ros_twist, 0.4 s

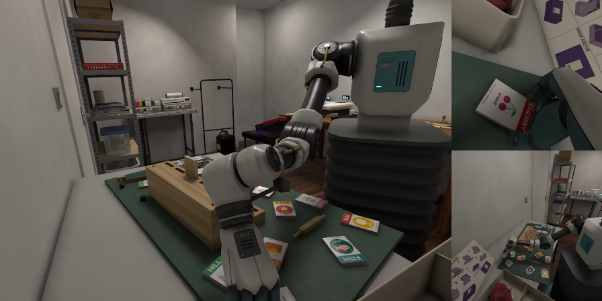R 631 -205 27, -1 3 -100, 74 67 1, 34, tips 15 12 124, 15 77 125, 6 43 70, -10 40 62, -21 39 56. Base. Camera 914 -110 387, -85 -44 -29, -45 89 -4

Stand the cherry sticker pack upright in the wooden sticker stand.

twist: {linear: {x: 0.001, y: -0.005, z: 0.027}, angular: {x: 0.00, y: -0.02, z: 0.02}}
gripper: {position: 0.019}
thumb: {thumb_x: 0.000, thumb_y: -0.002, thumb_z: 0.000}
index: {index_x: 0.000, index_y: 0.000, index_z: 0.000}
middle: {middle_x: 0.000, middle_y: 0.000, middle_z: -0.007}
ring: {ring_x: 0.000, ring_y: 0.002, ring_z: -0.006}
little: {little_x: -0.001, little_y: -0.001, little_z: -0.004}
cmd_vel: {linear: {x: 0.000, y: 0.000}, angular: {z: 0.000}}
